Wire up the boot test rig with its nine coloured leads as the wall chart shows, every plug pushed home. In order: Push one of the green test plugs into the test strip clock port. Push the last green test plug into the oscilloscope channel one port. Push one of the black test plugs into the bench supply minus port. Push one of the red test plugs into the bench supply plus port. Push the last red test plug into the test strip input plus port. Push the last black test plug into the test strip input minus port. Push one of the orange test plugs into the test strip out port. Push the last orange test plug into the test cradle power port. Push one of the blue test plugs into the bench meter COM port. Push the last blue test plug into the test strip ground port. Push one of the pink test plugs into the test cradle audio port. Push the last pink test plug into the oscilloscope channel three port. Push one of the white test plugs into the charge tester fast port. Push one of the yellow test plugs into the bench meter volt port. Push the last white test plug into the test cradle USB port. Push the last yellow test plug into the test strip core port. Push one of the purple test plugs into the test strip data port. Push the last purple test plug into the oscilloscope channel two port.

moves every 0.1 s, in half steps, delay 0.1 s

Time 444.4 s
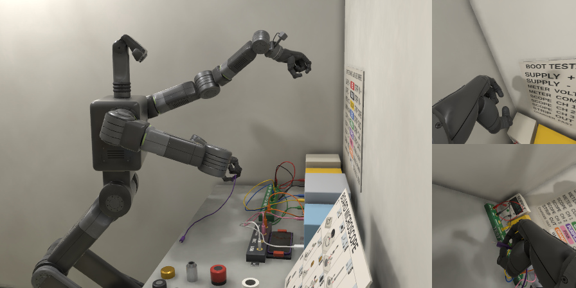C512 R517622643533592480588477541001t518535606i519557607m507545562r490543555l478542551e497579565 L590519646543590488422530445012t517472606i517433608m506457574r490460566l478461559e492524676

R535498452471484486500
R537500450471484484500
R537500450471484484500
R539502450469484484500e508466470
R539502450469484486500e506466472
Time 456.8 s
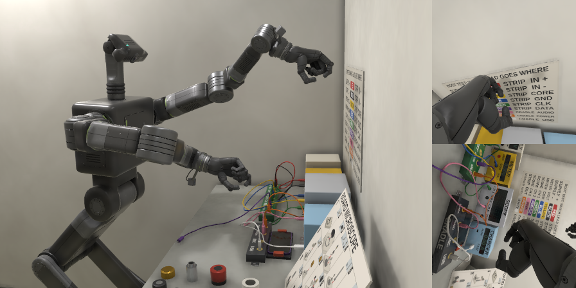C512 R519600554551545426584492553010t518529607i518564608m507544574r490540566l478539559e460551504 L583519561534590472406530481012t517472606i517433608m506457574r490460566l478461559e505524628

hold
R498496488508500499500 L480516503501502502500t500499500i500501500
R494496472518500496500 L461534504499506503500
R493496458528498494500 L446550505498510505500t501495498i501505498m500500498r500500498l501500499
R492496450532498495500 L436558506498510505500t500499500i500501500m500499500r499500500l501500500
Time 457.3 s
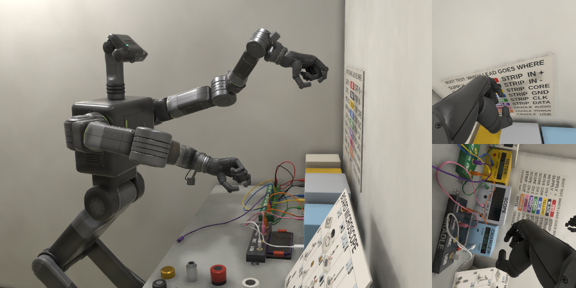C512 R519600550552550431584486552010t518529607i518564608m507544574r490540566l478539559e457551500 L578524561532590470406529484011t517472606i517434608m506457574r490460566l478461559e508528631

R491494446536498493500e419502432 L427566505500512506500t501496498i501505498m500500499r500500499l500500499
R492494443538498492500e412500434 L421572506500512506500t500501501i500500501m500500501r500500501l500500501
R490494440538498492500e406504441 L420574508499512509500t500499500i500502500r501500500
R490496440538498492500e401508447 L422576508499514509500t500496499i500505499m500500498r500500497l500500498
R491496441538498492500e403508457 L421574506499514509500t500501501i500500501m500500501r500500501l500500501
